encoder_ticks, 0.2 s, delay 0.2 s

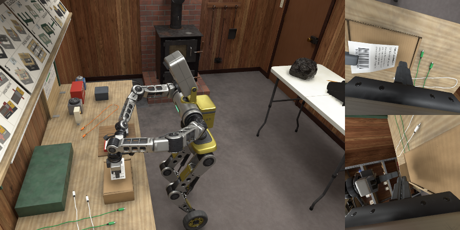R joints 99 -5 -111 65 -28 13 38, 522 251 172, 23 88 -41, -2 -42 -91, 0. L joints 118 46 -124 69 -67 85 13, 530 362 162, 0 0 -100, 6 100 0, 0. Torso joints 358. Base. Camera 516 1331 1214, -22 -79 -57, -97 25 3
3173,1993,783,2789,1730,2191,2476,0,3392,2569,635,2828,1285,3020,2192,0,358,0,0,2048

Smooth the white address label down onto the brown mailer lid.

3151,1976,773,2761,1725,2199,2469,0,3372,2563,636,2854,1279,2990,2222,0,358,0,0,2048
